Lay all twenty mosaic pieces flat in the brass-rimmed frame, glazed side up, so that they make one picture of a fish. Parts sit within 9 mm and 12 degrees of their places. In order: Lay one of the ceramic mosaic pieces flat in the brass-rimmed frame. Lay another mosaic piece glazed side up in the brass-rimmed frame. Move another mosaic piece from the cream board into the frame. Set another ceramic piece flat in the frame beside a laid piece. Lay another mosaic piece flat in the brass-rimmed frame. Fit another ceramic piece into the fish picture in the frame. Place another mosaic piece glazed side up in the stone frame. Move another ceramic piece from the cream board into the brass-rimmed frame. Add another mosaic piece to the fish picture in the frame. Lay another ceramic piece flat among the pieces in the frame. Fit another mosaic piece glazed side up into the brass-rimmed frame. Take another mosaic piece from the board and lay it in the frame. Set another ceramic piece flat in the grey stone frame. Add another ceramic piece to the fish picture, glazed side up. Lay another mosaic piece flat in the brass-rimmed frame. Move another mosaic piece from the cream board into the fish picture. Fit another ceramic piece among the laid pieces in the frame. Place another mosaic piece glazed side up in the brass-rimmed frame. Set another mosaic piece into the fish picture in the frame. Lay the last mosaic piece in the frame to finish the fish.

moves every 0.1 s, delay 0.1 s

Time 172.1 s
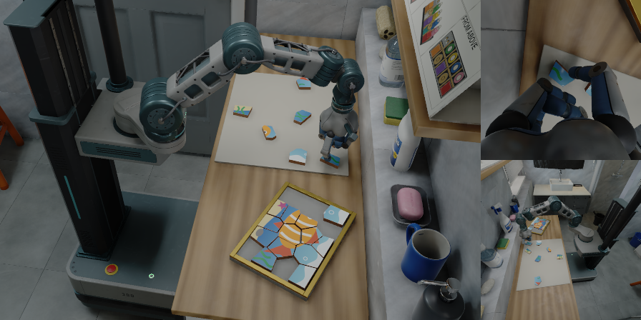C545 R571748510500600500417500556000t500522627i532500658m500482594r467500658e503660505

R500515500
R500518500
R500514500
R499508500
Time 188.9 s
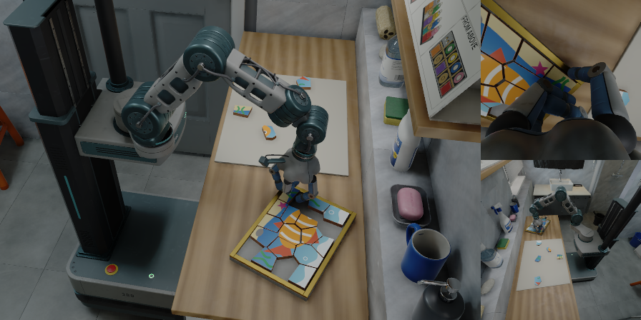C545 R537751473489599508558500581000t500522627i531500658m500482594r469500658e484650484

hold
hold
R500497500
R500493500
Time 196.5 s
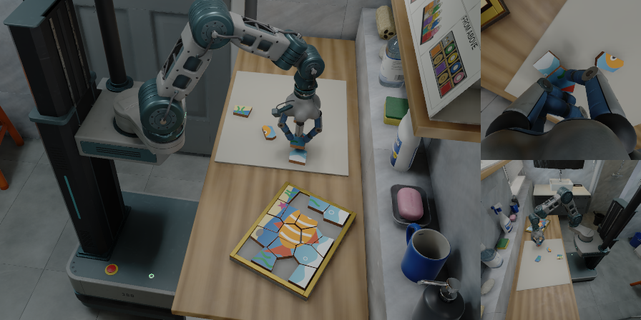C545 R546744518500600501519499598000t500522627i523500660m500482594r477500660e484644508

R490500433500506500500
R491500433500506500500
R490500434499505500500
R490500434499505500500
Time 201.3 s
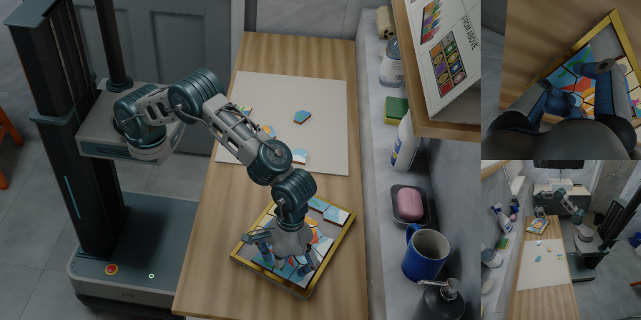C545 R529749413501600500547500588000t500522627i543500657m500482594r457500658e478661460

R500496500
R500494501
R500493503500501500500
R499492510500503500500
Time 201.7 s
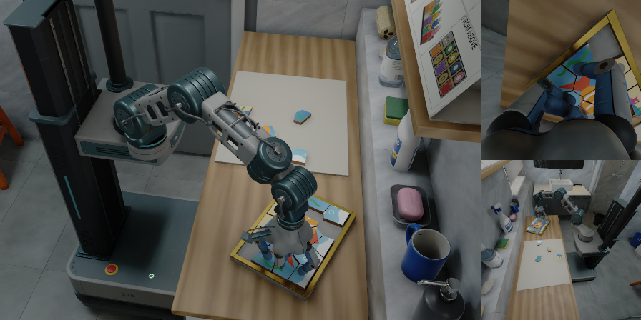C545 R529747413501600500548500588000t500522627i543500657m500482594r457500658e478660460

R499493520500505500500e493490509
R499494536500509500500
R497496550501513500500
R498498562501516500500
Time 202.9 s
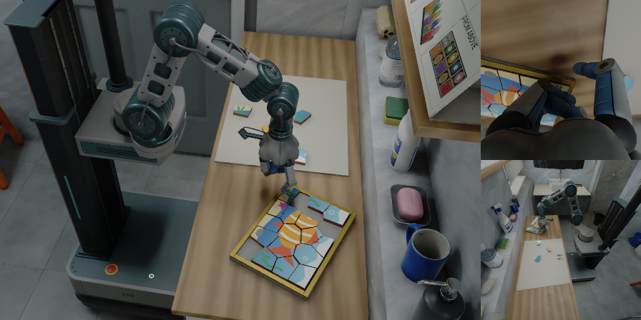C545 R527744482500600499590500544000t500522627i543500657m500482594r457500658e468639492

R497500570501519501500
R497500570501519501500
R498501570501518500500
R498504565501517500500
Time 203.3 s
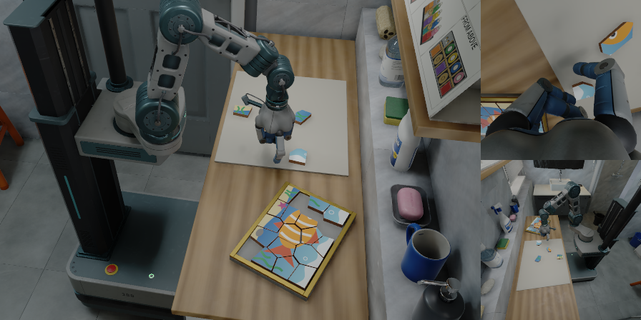C545 R526744512500600499598500519000t500522627i543500657m500482594r457500658e468637502

R498505558501516500500
R498506548501512500500
R499506536501509500500
R499504523501506500500
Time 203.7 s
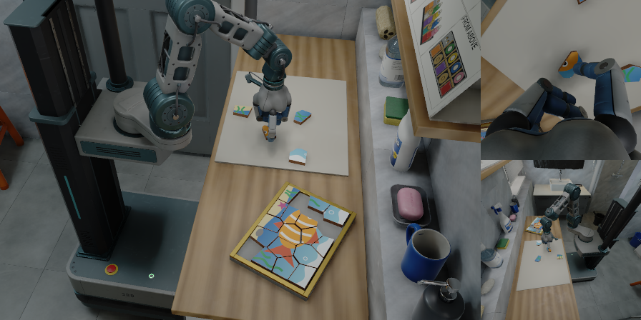C545 R526746535500600499600500499000t500522627i543500657m500482594r457500658e472637512

R500502513501504500500
R500501506
hold
hold
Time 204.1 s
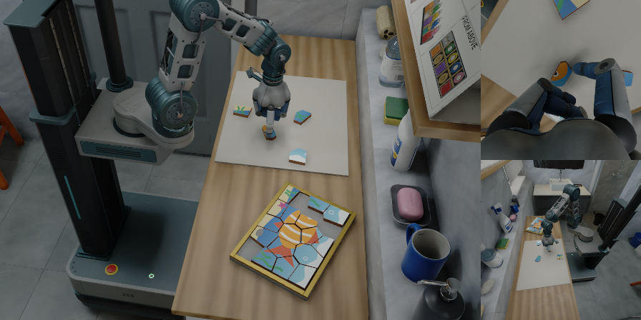C545 R526747540500600500600500494000t500522627i543500657m500482594r457500658e475638515

hold
hold
R500500500
hold
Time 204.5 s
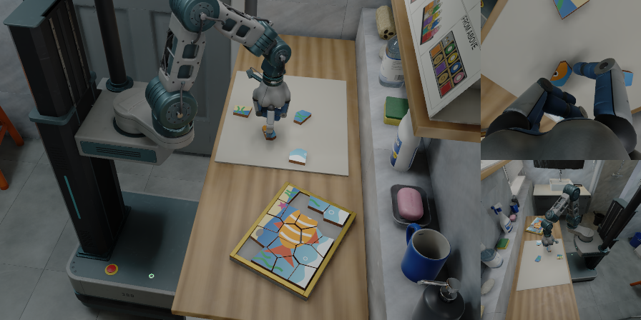C545 R526747540500600500600500494000t500522627i543500657m500482594r457500658e475638515

hold
R500508500
R500515500
R500517500
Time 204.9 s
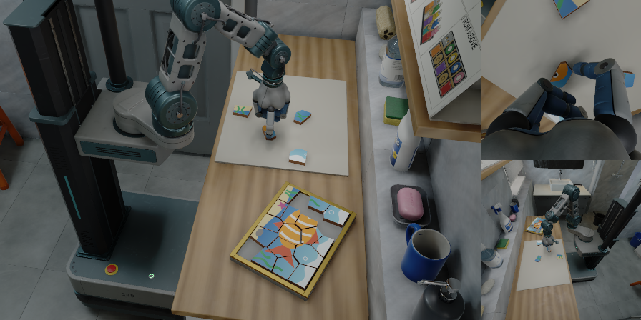C545 R526750540500600500600500494000t500522627i543500657m500482594r457500658e475638515

R500514500
R500509500
hold
hold
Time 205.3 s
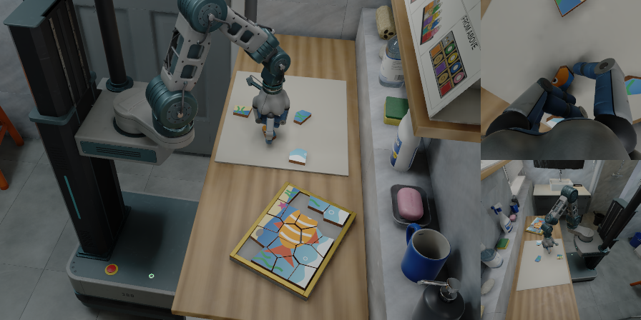C545 R526755540500600500600500494000t500522627i543500657m500482594r457500658e479639517

R500499500
Ri492500500r509500500
hold
Ri492500500r509500500
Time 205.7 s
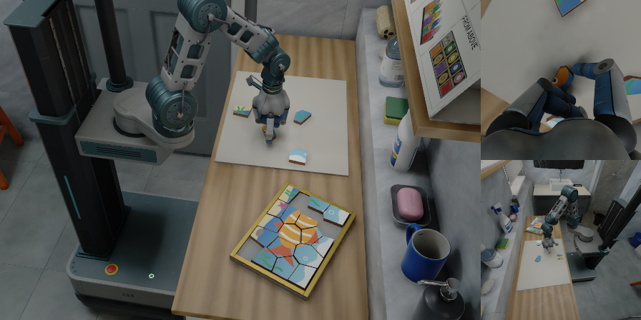C545 R526755540500600500600500494000t500522627i539500658m500482594r461500658e479639517

Ri495500500
Ri492500500r507500499
Ri491500499r509500498
Ri489500498r512500497
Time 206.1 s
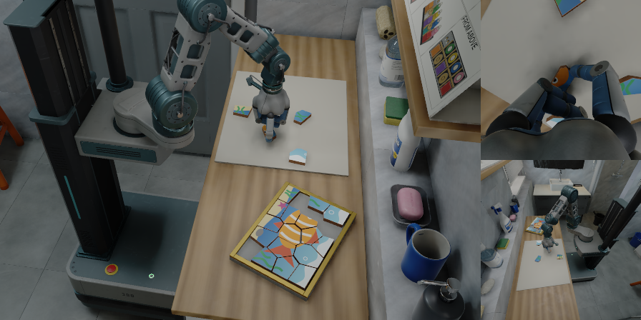C545 R526754540500600500600500494000t500522627i536500659m500482594r465500658e479639517

Ri487500496r514500496
hold
hold
R500496500
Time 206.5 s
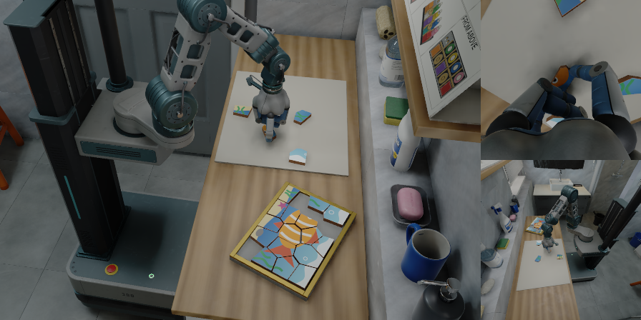C545 R526754540500600500600500494000t500522627i535500659m500482594r465500659e479639517

R500491500
R500486500
R501484498
R503483492500498500500
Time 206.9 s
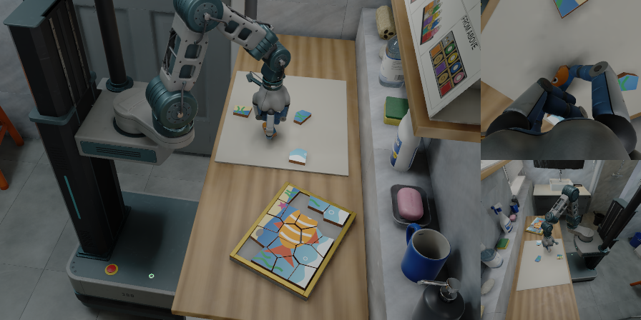C545 R526750540500600500600500494000t500522627i535500659m500482594r465500659e477638516

R505485483500496500500
R509489469500492500500
R514493456500488500500
R517496446500486500500
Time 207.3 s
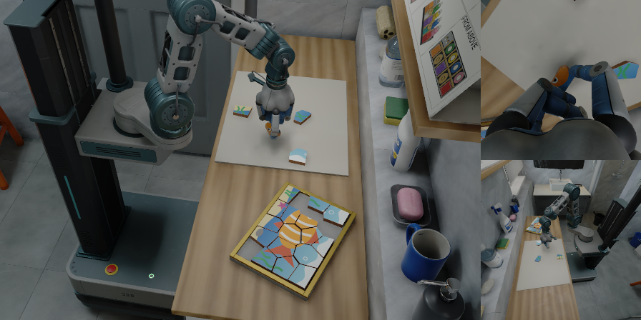C545 R529745530501600500600499502000t500522627i535500659m500482594r465500659e473637512

R518498442499485500500
R518500440499484500500
R519500440499484500500
R519500439500484500500e511511475
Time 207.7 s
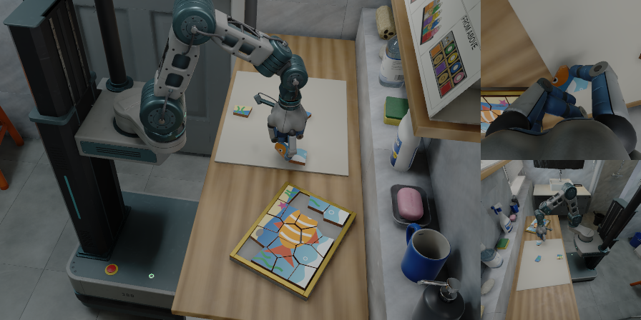C545 R536744506500600500597500524000t500522627i535500659m500482594r465500659e475639503

R519500439500484500500
R519501439500484499500
R519502441499484499500
R517504445499485499500
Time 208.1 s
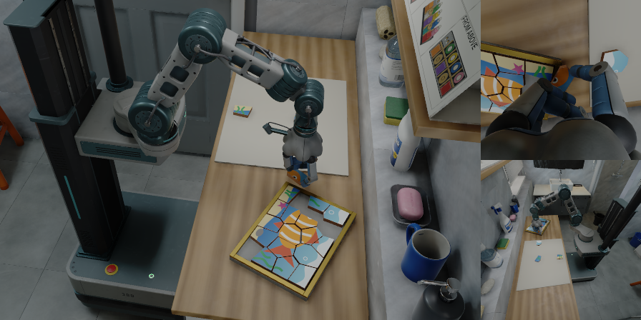C545 R544744480500600501589500546000t500522627i535500659m500482594r465500659e481644493

R516505449499487499500
R513506459499489499500
R510505470499492500500
R507503481499495500500
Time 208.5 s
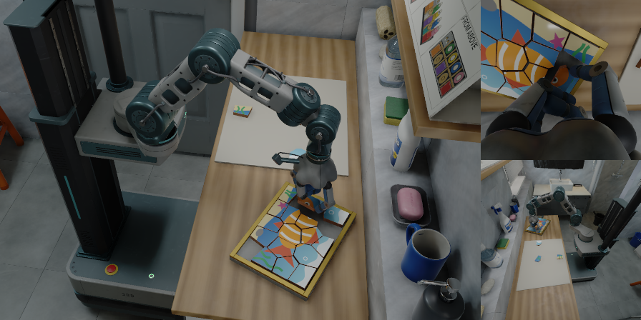C545 R550747460500600501579500561000t500522627i535500659m500482594r465500659e487651483

R504502489500497499500
R502501495500498499500
hold
R500500501499500500500
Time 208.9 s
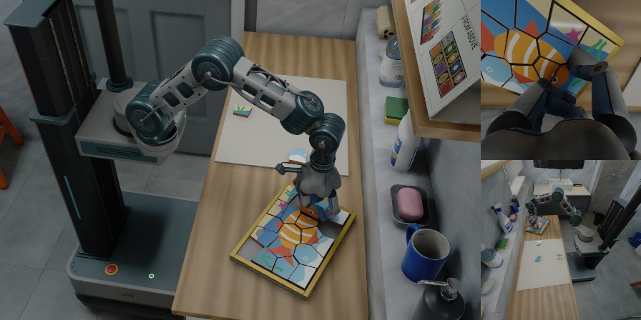C545 R551747456500600501576499565000t500522627i535500659m500482594r465500659e489654480

R500500501
hold
hold
hold
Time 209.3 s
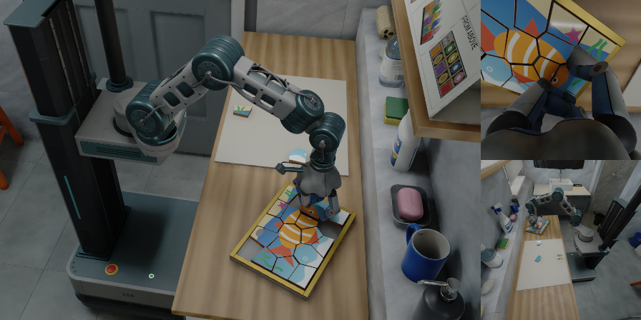C545 R551747456500600500576500565000t500522627i535500659m500482594r465500659e489653481

hold
hold
R500502500
R500505501500501500500
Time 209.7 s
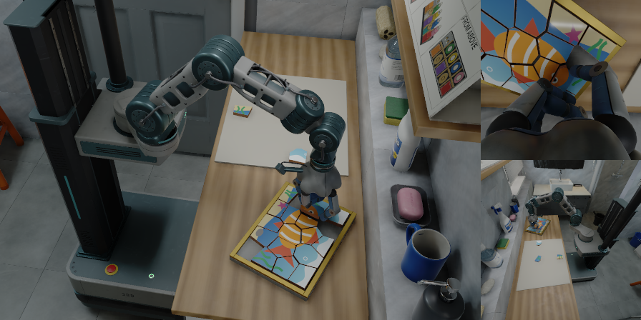C545 R551747456500600500576500565000t500522627i535500659m500482594r465500659e489653481

R499508501
R500508501
R500508500
R500507500
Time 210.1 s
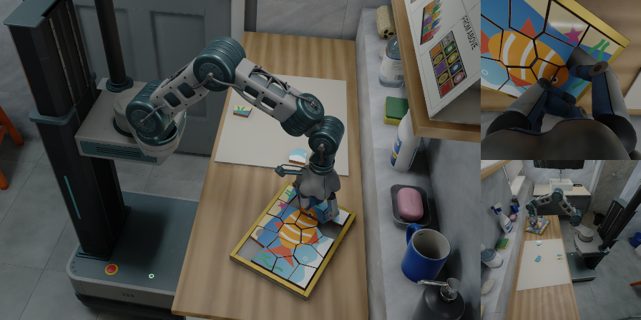C545 R551751456500600500577500564000t500522627i535500659m500482594r465500659e490654480

R499505500
hold
R500500500
hold
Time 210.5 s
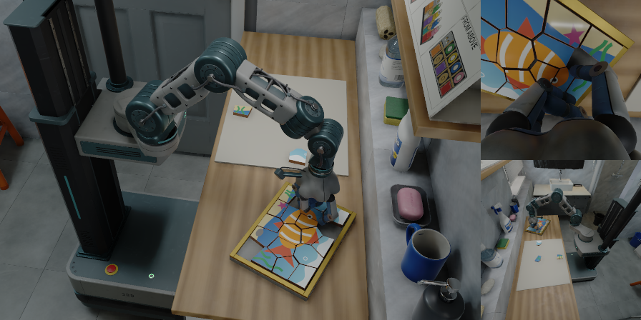C545 R551752456500600500577500564000t500522627i535500659m500482594r465500659e491655480

Ri506500500r495500500
Ri509500500r491500500
hold
hold
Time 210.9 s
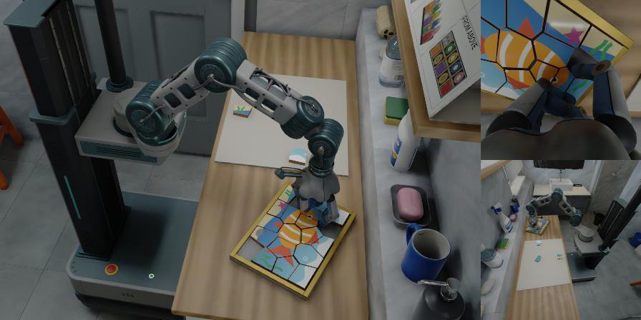C545 R551752456500600500577500564000t500522627i541500659m500482594r460500659e491655480

Ri499500499r500500499
Rr502500499
hold
hold
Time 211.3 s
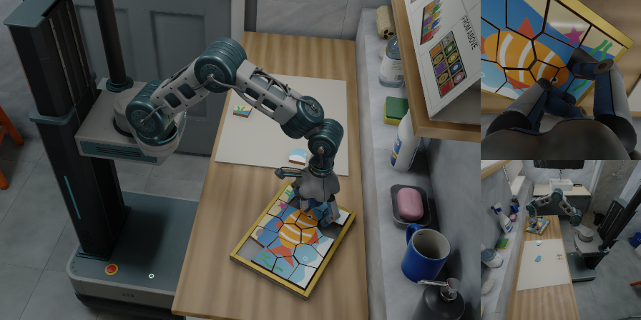C545 R551752456500600500577500564000t500522627i542500658m500482594r458500658e491655480

hold
hold
R500496500
R500493500
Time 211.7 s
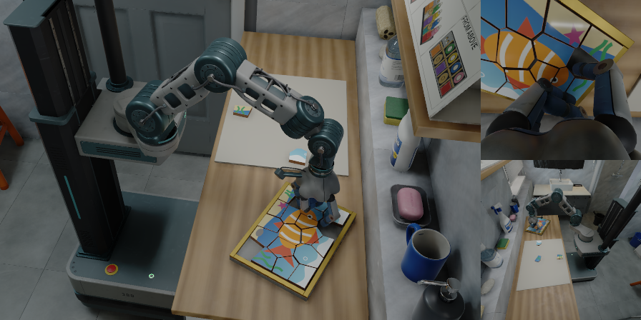C545 R551752456500600500577500564000t500522627i542500658m500482594r459500658e491655480

R500489500
R500487502500499500500
R500487509500495500500
R500489519500490500500
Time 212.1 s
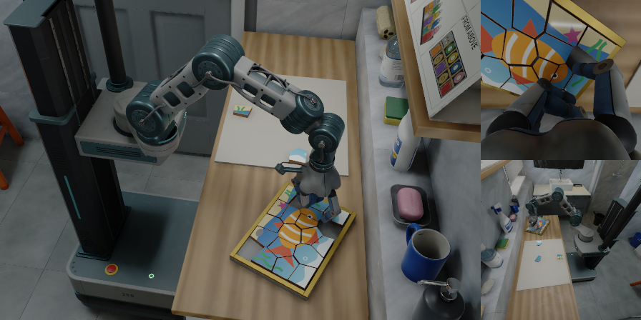C545 R551747457501600500576500565000t500522627i542500658m500482594r459500658e490653481

R500491534500483500500
R501494547500476501500
R501497557500470501500e496494522
R501499563500467500500
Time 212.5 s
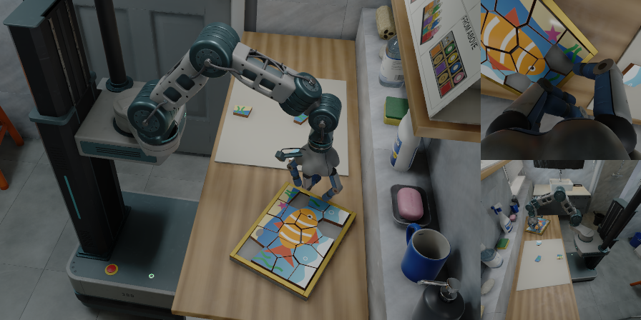C545 R551744472500600500555500584000t500522627i542500658m500482594r459500658e488650487

R500499564501466500500
R501499565501466500500
R501501565500466501500
R500500565500467500500
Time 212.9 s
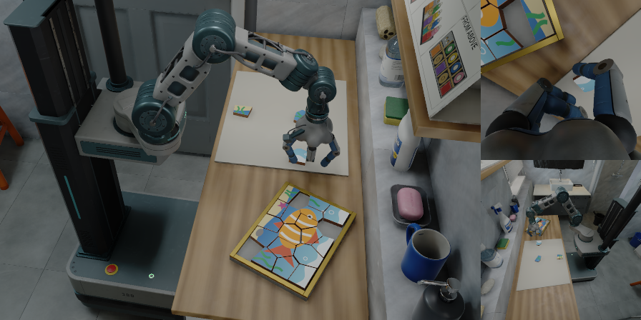C545 R552744499500600500508500600000t500522627i542500658m500482594r459500658e487647498

R500500566500467500500
R501500565500466500500
R501500565500466500500
R501500564501467500500
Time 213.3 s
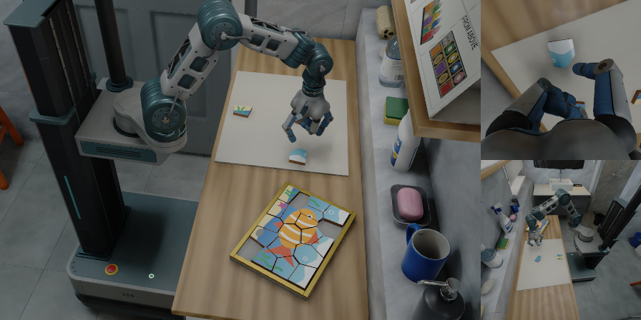C545 R552744527500600500460500592000t500522627i542500658m500482594r459500658e489646510

R500501560501469500500
R500502554500471500500
R500502545500477500500e507508522
R500502533500483500500
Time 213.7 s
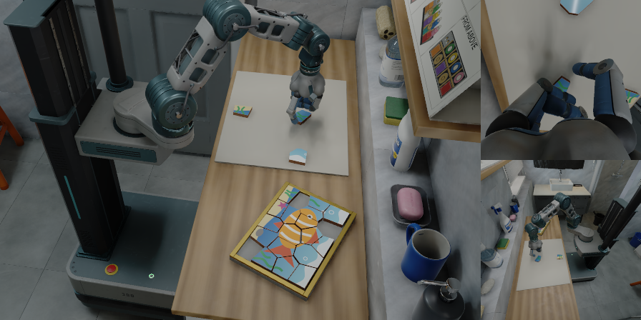C545 R553745551500600500424500565000t500522627i542500658m500482594r459500658e493648522

R500501520501489500500
R500501512501493500500
R501500506
hold
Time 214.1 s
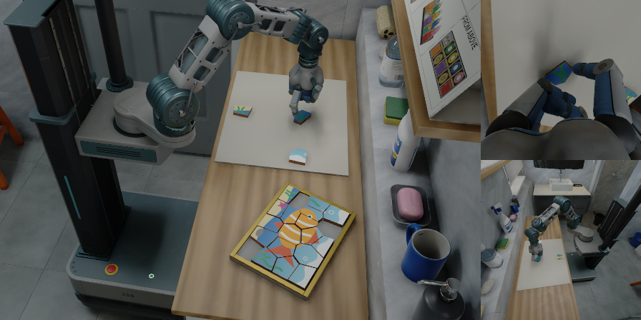C545 R553745559500600500415500553000t500522627i542500658m500482594r459500658e495650527

R500500500
hold
hold
hold
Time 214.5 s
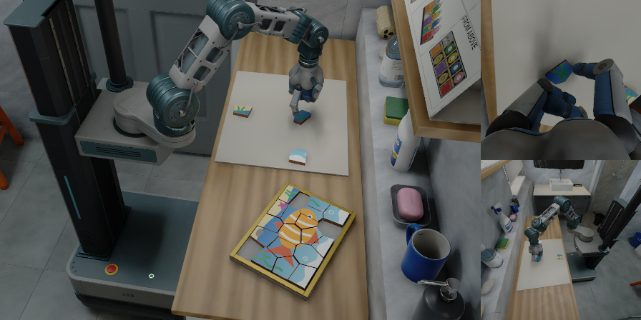C545 R553745560500600500415500553000t500522627i542500658m500482594r459500658e495650528

hold
R500507499
R500515499
R500518500
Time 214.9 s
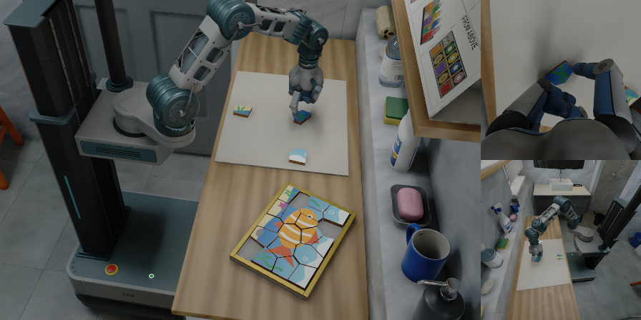C545 R553747559500600500416500554000t500522627i542500658m500482594r459500658e496651528

R500514500
R500508500
R500503500
hold
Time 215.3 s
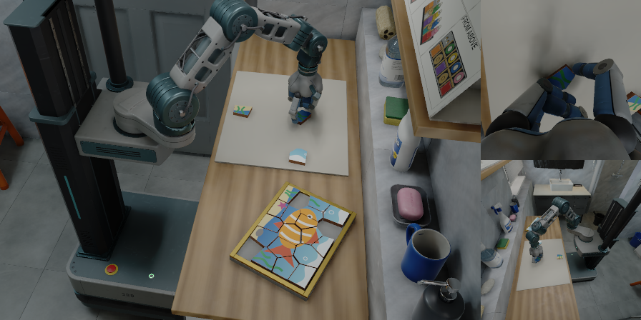C545 R553752559500600500416500553000t500522627i542500658m500482594r459500658e497653529

hold
Ri493500501r507500501
hold
Ri492500500r507500500
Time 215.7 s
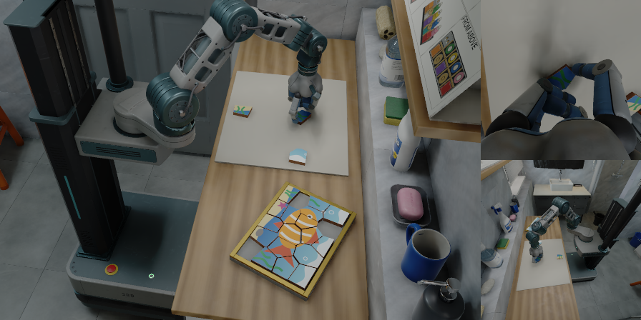C545 R553752560500600500416500554000t500522627i539500659m500482594r462500658e497653529

Ri491500499r509500499
Ri491500499r509500499
hold
hold
